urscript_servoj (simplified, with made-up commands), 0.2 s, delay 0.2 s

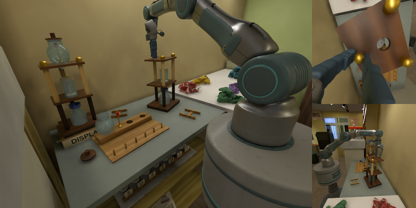R joints -9 50 42 -1 89 -76, 733 104 355, -2 -2 -100, -100 9 2, 24. Torso joints 197. Base. Camera -227 411 453, 87 -27 -41, -32 -95 -6
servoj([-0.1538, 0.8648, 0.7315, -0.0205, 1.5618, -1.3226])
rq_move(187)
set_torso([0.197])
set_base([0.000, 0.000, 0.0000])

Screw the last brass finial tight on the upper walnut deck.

servoj([-0.1534, 0.8650, 0.7308, -0.0209, 1.5641, -1.3143])
rq_move(153)
